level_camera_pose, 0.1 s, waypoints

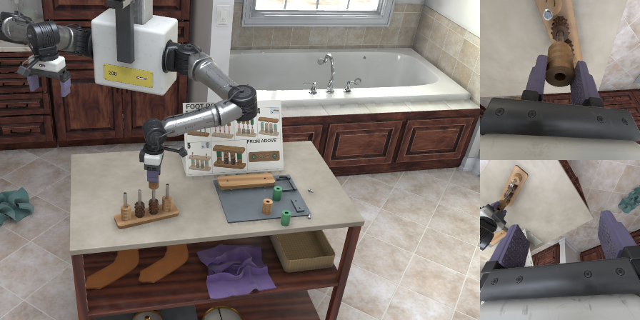R -524 772 1525, 0 100 0, -98 0 21, 94. L -209 1099 1565, -1 100 0, -3 -1 -100, 34. Base. Camera 1281, 5 54 84, 100 -9 0
R369693631500600500402500521094 L448775641499600500497499400034 B500500500

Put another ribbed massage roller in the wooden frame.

L448779641500600500496500400024
